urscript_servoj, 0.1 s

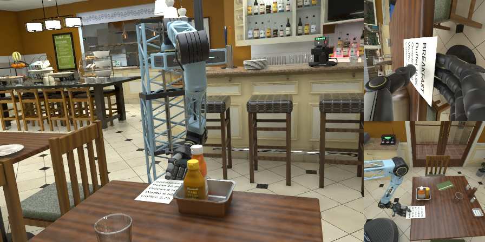R joints 17 96 4 119 -145 92 13, 458 -246 6, 49 -73 -48, -34 34 -88, 33, tips 0 -30 176, 30 26 178, 0 26 178, -30 26 178. Torso joints 743. Camera 1626 -689 531, -89 39 -22, 42 91 -7
servoj([0.3023, 1.6718, 0.0772, 2.0811, -2.5226, 1.6116, 0.2202])
rq_move(201)
set_thumb([0.000, -0.030, 0.176])
set_index([0.030, 0.026, 0.178])
set_middle([0.000, 0.026, 0.178])
set_ring([-0.030, 0.026, 0.178])
set_torso([0.743])

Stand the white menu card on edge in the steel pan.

servoj([0.3025, 1.6675, 0.0837, 2.0878, -2.5121, 1.6144, 0.2215])
rq_move(226)
set_thumb([0.000, -0.021, 0.176])
set_index([0.030, 0.020, 0.178])
set_middle([0.000, 0.020, 0.178])
set_ring([-0.030, 0.020, 0.178])
